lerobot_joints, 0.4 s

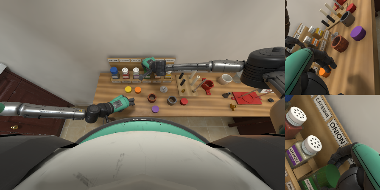R joints 71 33 -106 96 13 -44 70, 518 -33 915, 27 -5 -96, 84 51 21, 44, tips 15 17 125, 24 75 125, 6 76 126, -10 40 66, -22 39 59. L joints 62 64 -123 129 -30 -31 73, 266 93 878, 28 -9 -96, -49 84 -23, 53, tips 15 -13 124, 24 -81 125, 6 -81 125, -10 -40 66, -21 -39 60. Torso joints 396. Base. Head 0 63. Camera 68 0 1434, 44 0 -90, 0 -100 0
{"right_j1.pos": 70.8, "right_j2.pos": 33.0, "right_j3.pos": -105.7, "right_j4.pos": 95.8, "right_j5.pos": 12.5, "right_j6.pos": -44.4, "right_j7.pos": 70.4, "right_grip.pos": 46, "right_thumb_x.pos": 14.9, "right_thumb_y.pos": 16.8, "right_thumb_z.pos": 124.5, "right_index_x.pos": 23.8, "right_index_y.pos": 75.1, "right_index_z.pos": 125.4, "right_middle_x.pos": 6.0, "right_middle_y.pos": 76.1, "right_middle_z.pos": 126.0, "right_ring_x.pos": -10.0, "right_ring_y.pos": 40.1, "right_ring_z.pos": 66.1, "right_little_x.pos": -21.6, "right_little_y.pos": 39.0, "right_little_z.pos": 59.0, "left_j1.pos": 61.7, "left_j2.pos": 64.3, "left_j3.pos": -123.2, "left_j4.pos": 129.4, "left_j5.pos": -30.4, "left_j6.pos": -31.3, "left_j7.pos": 73.2, "left_grip.pos": 55, "left_thumb_x.pos": 15.1, "left_thumb_y.pos": -12.8, "left_thumb_z.pos": 124.1, "left_index_x.pos": 24.1, "left_index_y.pos": -80.8, "left_index_z.pos": 125.4, "left_middle_x.pos": 5.7, "left_middle_y.pos": -81.0, "left_middle_z.pos": 125.4, "left_ring_x.pos": -10.1, "left_ring_y.pos": -40.4, "left_ring_z.pos": 66.3, "left_little_x.pos": -21.1, "left_little_y.pos": -38.8, "left_little_z.pos": 59.8, "t1.pos": 395.7, "forward.pos": 0.0, "left.pos": 0.0, "turn_left.pos": 0.0, "pan.pos": -0.1, "tilt.pos": 63.0}

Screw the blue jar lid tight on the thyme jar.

{"right_j1.pos": 70.8, "right_j2.pos": 33.0, "right_j3.pos": -105.7, "right_j4.pos": 95.8, "right_j5.pos": 12.6, "right_j6.pos": -44.4, "right_j7.pos": 70.4, "right_grip.pos": 26, "right_thumb_x.pos": 19.2, "right_thumb_y.pos": 59.7, "right_thumb_z.pos": 108.9, "right_index_x.pos": 21.8, "right_index_y.pos": 54.8, "right_index_z.pos": 120.2, "right_middle_x.pos": 5.5, "right_middle_y.pos": 55.0, "right_middle_z.pos": 117.8, "right_ring_x.pos": -9.9, "right_ring_y.pos": 40.1, "right_ring_z.pos": 63.6, "right_little_x.pos": -20.6, "right_little_y.pos": 39.0, "right_little_z.pos": 56.0, "left_j1.pos": 61.7, "left_j2.pos": 64.3, "left_j3.pos": -123.1, "left_j4.pos": 129.4, "left_j5.pos": -30.4, "left_j6.pos": -31.3, "left_j7.pos": 73.3, "left_grip.pos": 55, "left_thumb_x.pos": 14.8, "left_thumb_y.pos": -12.9, "left_thumb_z.pos": 124.9, "left_index_x.pos": 24.1, "left_index_y.pos": -80.8, "left_index_z.pos": 125.4, "left_middle_x.pos": 5.2, "left_middle_y.pos": -81.0, "left_middle_z.pos": 125.3, "left_ring_x.pos": -10.1, "left_ring_y.pos": -40.7, "left_ring_z.pos": 66.0, "left_little_x.pos": -20.7, "left_little_y.pos": -38.7, "left_little_z.pos": 59.7, "t1.pos": 395.7, "forward.pos": 0.0, "left.pos": 0.1, "turn_left.pos": 0.0, "pan.pos": -0.1, "tilt.pos": 63.0}
